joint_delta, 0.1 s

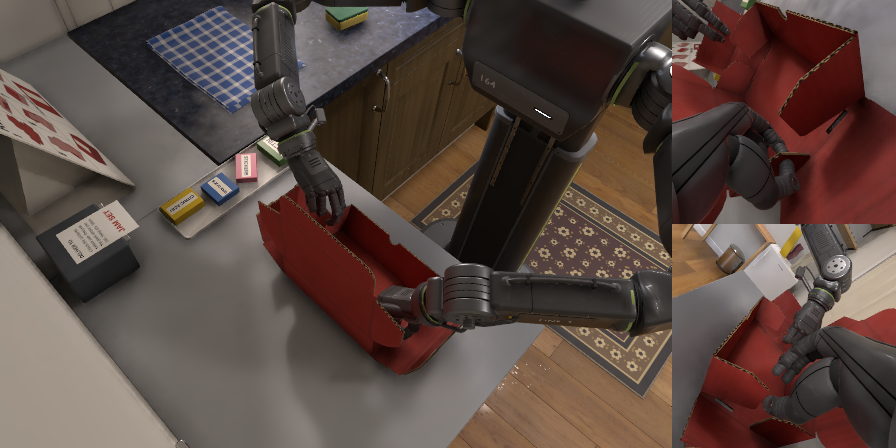R joints 84 57 -94 107 118 -38 -57, 495 -111 87, 19 24 -95, 6 96 26, 22, tips 13 22 105, 20 56 106, 5 57 105, -8 34 56, -18 33 50. L joints 79 41 -90 94 92 -50 -49, 550 98 26, 28 9 -96, 2 99 10, 0, tips 14 -31 91, 16 -42 89, 6 -39 51, -9 -36 47, -18 -35 43. Torso joints 748. Base. Camera 886 275 841, -42 -39 -82, -70 71 2

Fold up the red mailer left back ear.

R473497490486510519457501t500499500i500500500m500500500r500500500l500500500 L497498499495502500497500t503482490i504516484m500501502r500501500l500500500 B500500500
